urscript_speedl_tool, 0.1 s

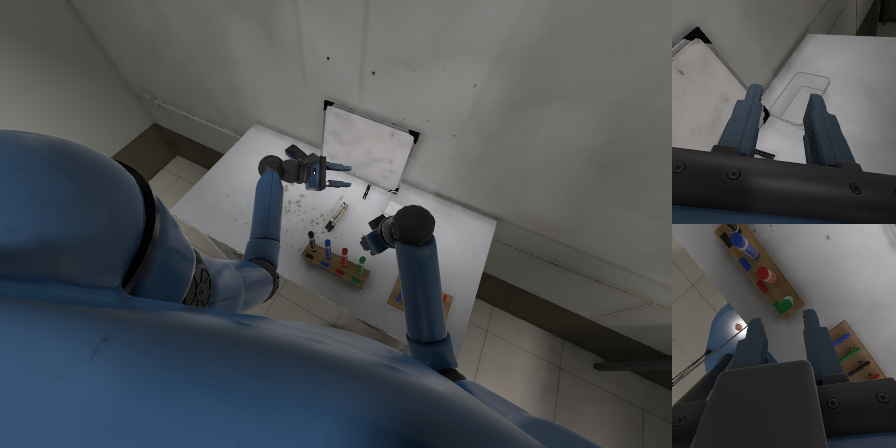R 94 642 307, -21 93 31, 83 0 56, 35. L 32 657 531, 94 32 14, -2 45 -89, 39. Base. Camera 1703, 0 87 49, 100 0 0

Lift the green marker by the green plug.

speedl(in_tool([-0.028, 0.001, 0.078, 0.00, 0.00, 0.00]), a=5) # right
rq_move(161) # right
speedl(in_tool([-0.080, 0.040, 0.031, 0.00, 0.00, 0.00]), a=5) # left
rq_move(150) # left
set_base([0.000, 0.000, 0.00])
